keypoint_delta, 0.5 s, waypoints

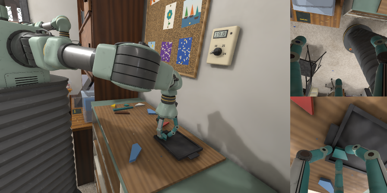R 110 330 540, 0 100 0, 43 0 -90, 33, tips 0 -24 147, 22 12 147, -21 13 147. L -543 78 980, 0 100 0, 91 0 -41, 142, tips 0 82 147, 71 -41 147, -71 -41 147. Base. Camera 374, 2 29 96, 100 -8 0

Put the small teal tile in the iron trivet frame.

R485470519502500498498500506t500501500i499500500m500500500 L499500499501500501501500501 B500500500
